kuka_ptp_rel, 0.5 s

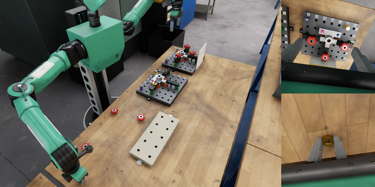R joints 100 64 -113 64 -80 79 -100, 625 -632 13, 0 0 -100, 99 15 0, 24. L joints 12 114 10 117 122 -98 39, 386 452 286, 0 0 -100, -18 98 0, 110. Torso joints 567. Base. Camera 1070 -683 824, -50 54 -67, 75 66 -4

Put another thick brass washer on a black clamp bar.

R: PTP_REL {A1 5.97, A2 0.47, A3 -0.92, A4 3.13, A5 -0.25, A6 4.57, A7 2.55}
R: GRIP(0.0)
L: PTP_REL {A1 0.10, A2 -0.05, A3 -0.05, A4 0.01, A5 -0.02, A6 -0.05, A7 -0.01}
